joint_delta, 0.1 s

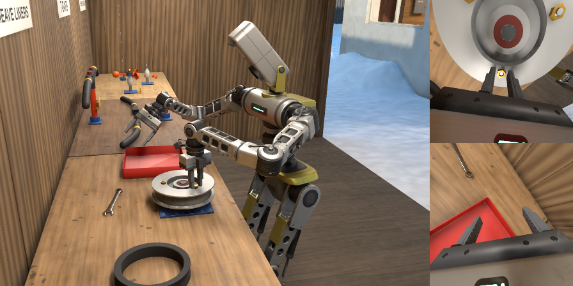R joints 35 54 -19 111 -132 78 -25, 541 -328 170, 71 5 -71, 59 -60 54, 88. L joints 75 31 -71 97 -102 102 163, 456 121 110, 0 1 -100, -98 -18 0, 25. Torso joints 421. Base. Camera 1026 1362 753, -44 -84 -33, -89 46 0

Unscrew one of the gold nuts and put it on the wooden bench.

L504501495501503496416500 B500500500
